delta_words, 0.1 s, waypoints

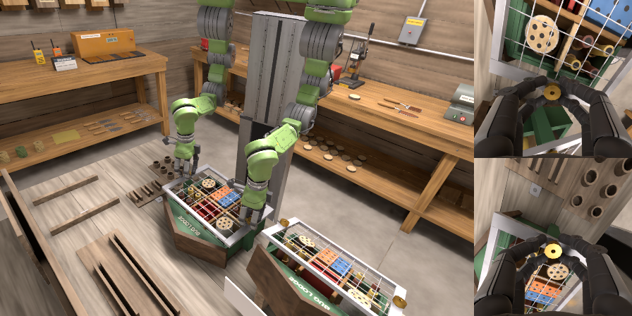R -147 642 800, -1 100 0, 27 0 96, 17, tips 18 -17 147, 18 17 147, -18 17 146, -18 -17 147. L 91 642 577, 0 100 0, 39 0 92, 17, tips 18 16 147, 18 -17 146, -18 -17 146, -18 17 146. Base. Camera 1581, 4 57 82, 100 -7 0

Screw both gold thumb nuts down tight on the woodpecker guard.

R right 0 ccw 40 open 1t500499500i500500500m500500500r500499499 L right 0 ccw 41t500500500i500500500m500500500r500500500 B501500500
